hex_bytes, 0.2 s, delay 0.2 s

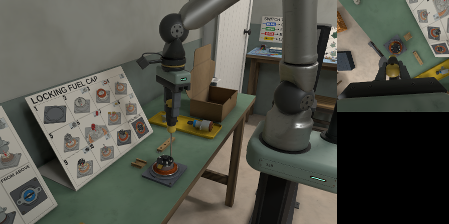R 12 302 698, -2 100 -1, -49 0 87, 31. Base. Camera 1327, 0 40 91, 100 -1 0

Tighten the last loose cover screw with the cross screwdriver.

8028017E280F7FD51FFFB800800800
